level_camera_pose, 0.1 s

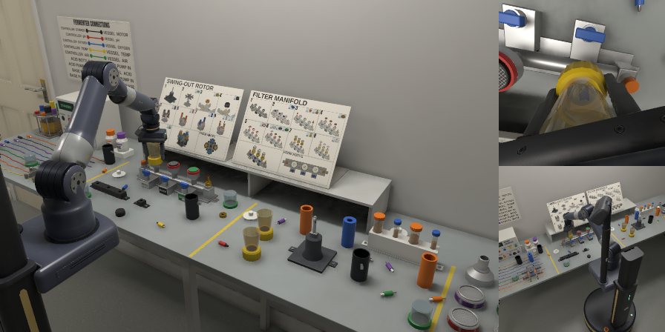R -408 735 1649, 0 100 0, -100 0 10, 58. Base. Camera 853, 0 43 90, 100 1 0
R398684662500600500400500510058 B500500500

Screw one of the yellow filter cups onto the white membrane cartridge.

R398684662500600500400500510069
